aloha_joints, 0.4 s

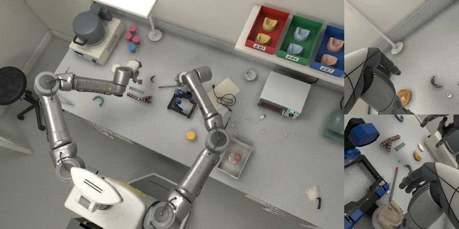R joints 80 29 -68 64 104 -63 -59, 763 -7 123, 20 -5 -98, -18 98 -8, 82, tips 11 2 134, 25 100 136, 7 100 135, -11 100 132. L joints 100 65 -115 114 52 -56 96, 696 272 165, -2 9 -100, -98 -19 0, 54, tips 11 -6 135, 16 -105 136, 6 -47 80, -11 -43 71. Torso joints 751. Base. Camera 211 -364 1599, 23 23 -95, 43 -90 -12
[1.748, 1.135, -2.011, 1.982, 0.916, -0.984, 1.672, 0.52, 0.011, -0.006, 0.135, 0.016, -0.105, 0.136, 0.006, -0.047, 0.080, -0.011, -0.043, 0.071, 1.403, 0.504, -1.183, 1.124, 1.816, -1.104, -1.035, 0.79, 0.011, 0.002, 0.134, 0.025, 0.100, 0.136, 0.007, 0.100, 0.135, -0.011, 0.100, 0.132, 0.751, 0.000, 0.000, 0.000]

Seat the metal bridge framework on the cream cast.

[1.748, 1.135, -2.011, 1.982, 0.916, -0.985, 1.672, 0.69, 0.009, 0.008, 0.134, 0.016, -0.109, 0.135, 0.006, -0.047, 0.080, -0.011, -0.043, 0.071, 1.403, 0.504, -1.183, 1.124, 1.815, -1.104, -1.034, 0.79, 0.011, 0.002, 0.134, 0.025, 0.100, 0.136, 0.007, 0.100, 0.135, -0.011, 0.100, 0.132, 0.751, 0.000, 0.000, 0.000]
